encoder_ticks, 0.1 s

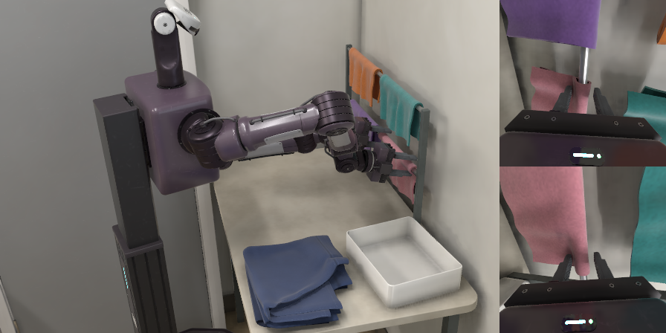R joints 108 30 -139 98 -27 -63 68, 691 -229 223, 93 -26 -26, 25 -7 97, 42. L joints 30 -5 -30 75 12 -30 -82, 745 -34 222, 93 -26 -26, 25 -7 97, 42. Torso joints 761. Base. Camera -344 -1450 1081, 34 81 -47, 91 -42 -7
3278,2389,462,3159,1740,1331,2824,42,2390,1986,1709,2897,2179,1706,1110,42,761,0,0,2048

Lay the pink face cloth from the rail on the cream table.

3278,2389,460,3160,1741,1330,2824,39,2390,1986,1709,2897,2179,1706,1110,39,761,0,0,2048
